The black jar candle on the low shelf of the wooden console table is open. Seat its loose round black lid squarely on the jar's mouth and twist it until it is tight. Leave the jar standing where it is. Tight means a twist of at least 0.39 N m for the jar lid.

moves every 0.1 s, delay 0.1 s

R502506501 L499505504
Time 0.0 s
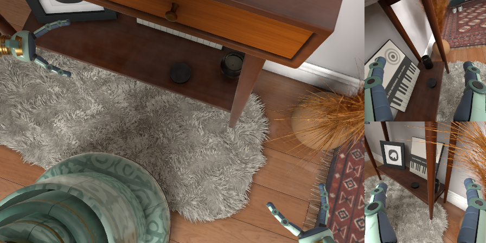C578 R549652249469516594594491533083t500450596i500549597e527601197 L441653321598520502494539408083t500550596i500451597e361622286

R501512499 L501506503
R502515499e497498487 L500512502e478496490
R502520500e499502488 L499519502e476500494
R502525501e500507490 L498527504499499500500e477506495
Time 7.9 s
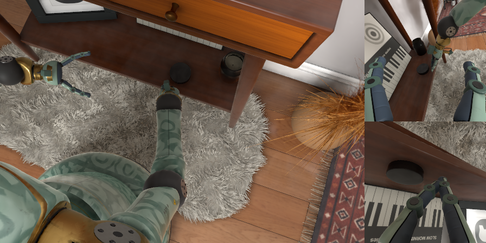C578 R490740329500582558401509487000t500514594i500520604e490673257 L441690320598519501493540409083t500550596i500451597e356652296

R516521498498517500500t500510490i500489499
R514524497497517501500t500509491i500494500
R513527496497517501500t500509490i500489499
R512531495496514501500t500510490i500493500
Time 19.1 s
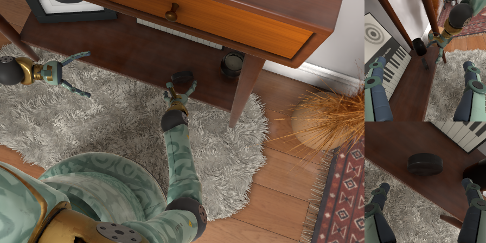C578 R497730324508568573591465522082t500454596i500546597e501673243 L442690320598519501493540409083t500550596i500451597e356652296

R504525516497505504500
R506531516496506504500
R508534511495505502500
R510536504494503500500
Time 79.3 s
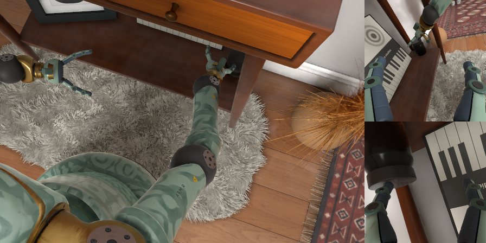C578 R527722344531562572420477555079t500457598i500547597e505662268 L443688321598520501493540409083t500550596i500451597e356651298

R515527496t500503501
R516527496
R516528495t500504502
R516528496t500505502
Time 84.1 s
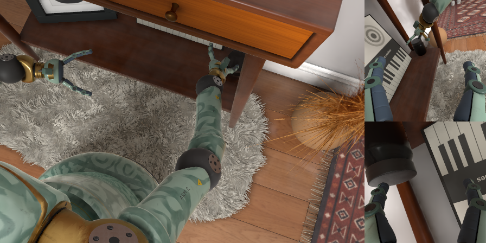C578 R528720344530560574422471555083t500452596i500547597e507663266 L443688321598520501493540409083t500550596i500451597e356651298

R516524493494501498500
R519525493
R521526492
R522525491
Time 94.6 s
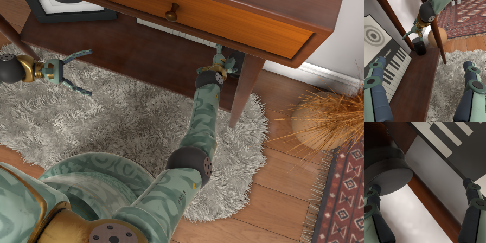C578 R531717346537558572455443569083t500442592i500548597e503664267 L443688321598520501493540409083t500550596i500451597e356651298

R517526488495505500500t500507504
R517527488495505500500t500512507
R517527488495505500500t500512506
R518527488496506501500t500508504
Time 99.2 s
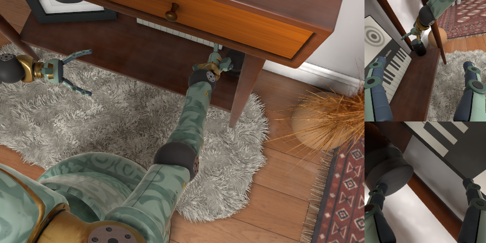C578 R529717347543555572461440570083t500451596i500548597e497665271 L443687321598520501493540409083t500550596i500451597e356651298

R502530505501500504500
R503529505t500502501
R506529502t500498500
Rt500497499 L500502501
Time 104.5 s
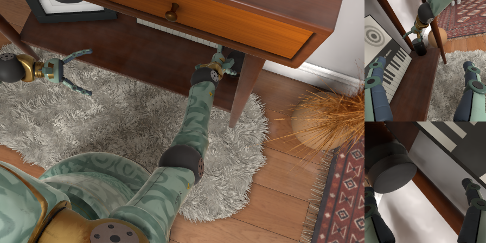C578 R531717345545559567465442574083t500437589i500546597e499665268 L443688321598520501493540409083t500550596i500451597e356651298

Rt500515508
hold
Rt500506502
hold
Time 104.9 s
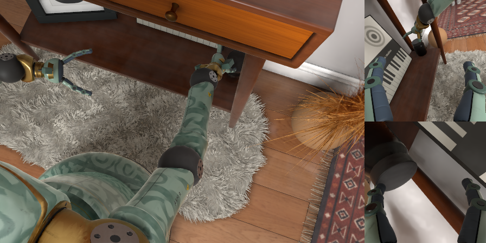C578 R531717345546558567465442574083t500450596i500546597e499666268 L443687321598520501493540409083t500550596i500451597e356651298

hold
R511529491
R510529491
Re501511476
hold
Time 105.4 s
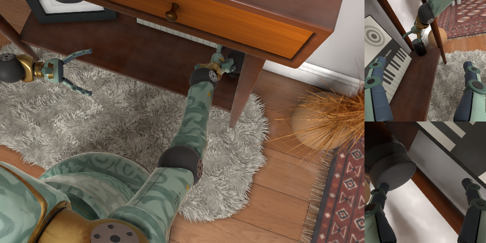C578 R531717345546558567465442574083t500453596i500546597e499666268 L443687321598520501493540409083t500550596i500451597e356651298

hold
hold
R508532491
R508533490493503501500
R508533492494503502500
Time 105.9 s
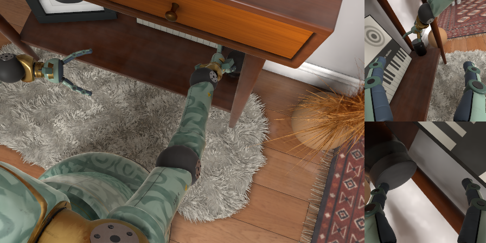C578 R531717345546558567465442574083t500453596i500546597e498666268 L443687321598520501493540409083t500550596i500451597e356651298

R508533493495504502500
R508532493496504501500
R508532493496503501500
hold
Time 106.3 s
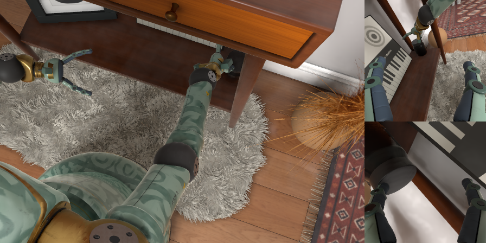C578 R530718346546557568467440573082t500453596i500546597e497665269 L443687321598520501493540409083t500550596i500451597e356651298

hold
R507531496496501502500
Rt500496500
Rt500496500
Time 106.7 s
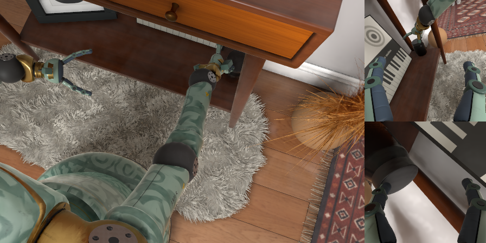C578 R531718345546558568467440573081t500455597i500546597e497665270 L443687321598520501493540409083t500550596i500451597e356651298

Rt500496499
R507532497497501502500t500494498
R505533497498500502500
R504533497498499502500t500494498
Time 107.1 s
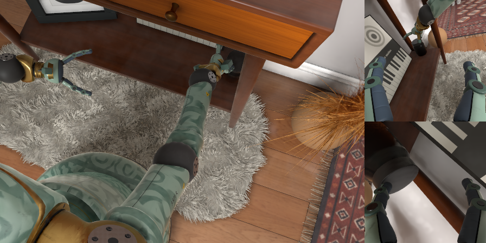C578 R531718345546558567466441574080t500455597i500546597e497665270 L443688321598520501493540409083t500550596i500451597e356651298

R504534498498499503500t500493498
R511534489492504501500
Rt500493498 L502504503
R510534492495501501500t500488496
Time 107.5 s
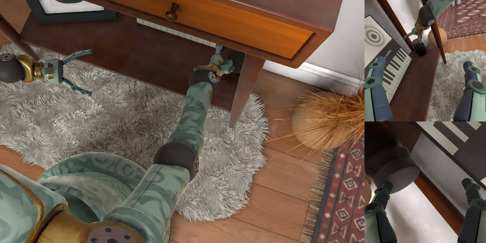C578 R530718345545559567464443574078t500457598i500546597e497665270 L443687321598520501493540409083t500550596i500451597e357651298

R511535489494501501500t500491496
Rt500489496 L500503502
R509532493496502502500t500485495
R509531493497501503500t500485495
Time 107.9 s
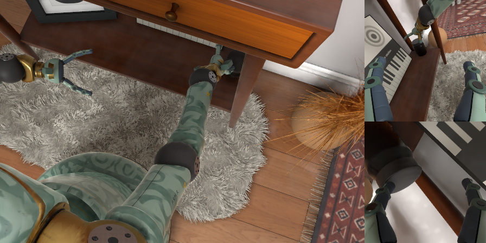C578 R531719345546560565464445575077t500459597i500546597e497665270 L443688321598520501493540409083t500550596i500451597e356651298

R508530494499499505500t500484495
R508530494499498505500t500486495
R508530495498499505500t500487495
R508531495497500504500 L502504502
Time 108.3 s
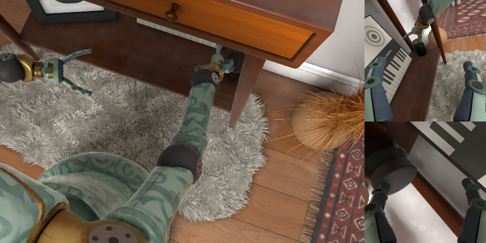C578 R530718345541559570463441572082t500454597i500546597e499665269 L443687321598520501493540409083t500550596i500451597e356651298

hold
hold
Rt500493496
R509534491t500494497
R506538492496502503500t500495498
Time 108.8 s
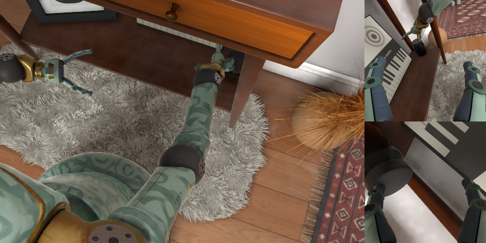C578 R530717346538559571462439570083t500449595i500546597e500665269 L443687321598520501493540409083t500550596i500451597e356651298

R503542492496501504500t500496498
R515536486491504500500i500501500 L502503503
R515535487494504502500t500491497
Rt500498500 L501504503
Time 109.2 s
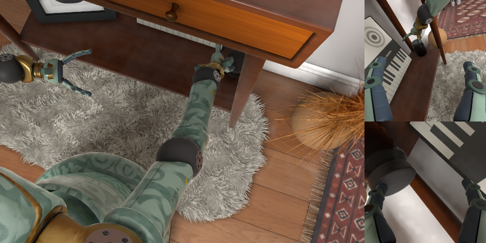C578 R530718346539561568461444573083t500452595i500546597e499662273 L443687320598519501493540409083t500550596i500451597e357651298

Rt500497499
R511534491t500488497
R511533491t500487496
R510531492t500485495
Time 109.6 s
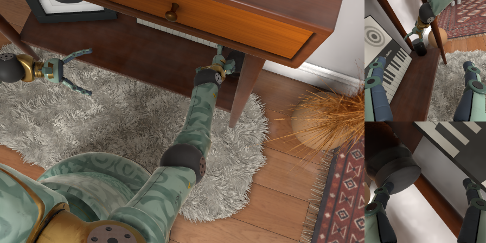C578 R531719344540562567463444574078t500459598i500548597e500664269 L443687321598520501493540409083t500550596i500451597e356651298

R509529495t500479493
R510529494t500480493
R510532491497502502500t500483493
R510534489497503502500t500486493
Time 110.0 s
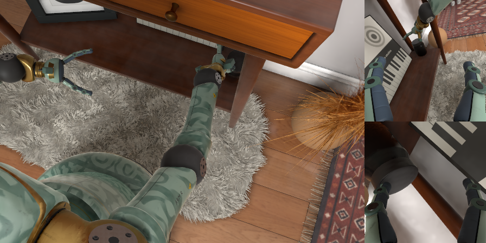C578 R531718345539561569462442573083t500453598i500548597e500664268 L443687321598520501493540409083t500550596i500451597e356651298

R509536489496503503500t500488493
R508537491497502503500
R507537492497502503500t500487492
hold
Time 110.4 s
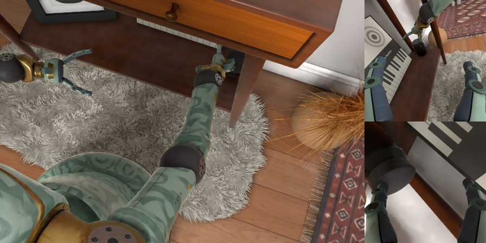C578 R530717346539559571462440571083t500452597i500548597e500664269 L443687321598520501493540409083t500550596i500451597e356651298

R515536487491504501500t500482492i500501500 L502503503
R515536485t500483493
Rt500481492
Rt500476489
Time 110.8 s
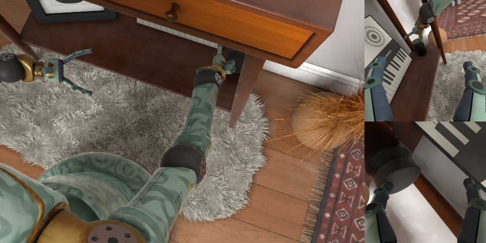C578 R531719344540562567462444574078t500459598i500548597e501664268 L443687321598520501493540409083t500550596i500451597e356651298

R512534489t500475488 L501504502
R507535493498500502500t500474487
R497536501501495504500t500472486
R516536485491504500500t500474486i500499500 L502503503
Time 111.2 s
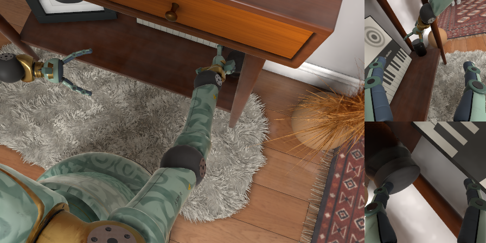C578 R531718345539560570460443572081t500456597i500549597e500664268 L443687321598520501493540409083t500550596i500451597e356651298

R517538483491506501500t500476487 L502504503
R518538481491506501500
L501503502500500500500
Rt500469485
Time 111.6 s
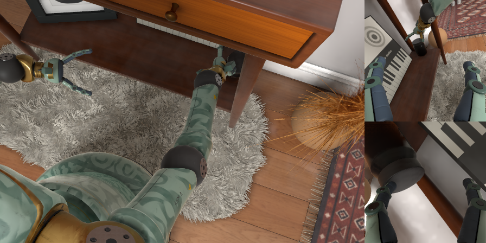C578 R532719343541564565460448576075t500462598i500547597e501664268 L443687321598520501493540409083t500550596i500451597e356651298

R512534492t500468484 L501503503
Rt500466483
Rt500465482
R511532492497502502500t500464481 L501504502
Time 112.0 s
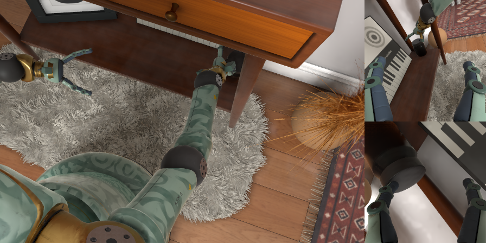C578 R532719343541563566461447575073t500463599i500548597e501664268 L443687321598520500492540409083t500550596i500451597e356650298

R510526495498502502500
R510521496499503502500
R513523492499504501500t500473482
R517525490500504501500t500489491 L501503502
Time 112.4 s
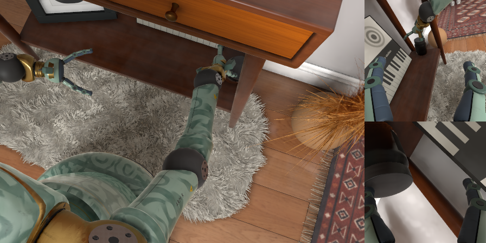C578 R531717344540561568462444574083t500433585i500548597e501665267 L444687321598520500492540409083t500550596i500451597e356651298

R520528486498505501500t500513510
R519530486496505501500t500521515
Rt500520513
Rt500512506
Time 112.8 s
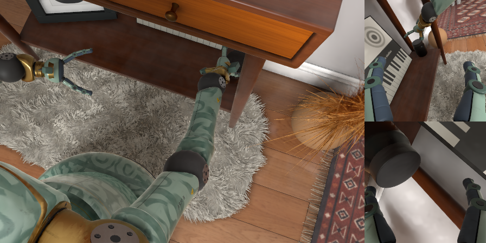C578 R534717343541558570463440571083t500444593i500548597e502666266 L443687321598520501493540409083t500550596i500451597e356650298

hold
hold
R510531490
R508534489
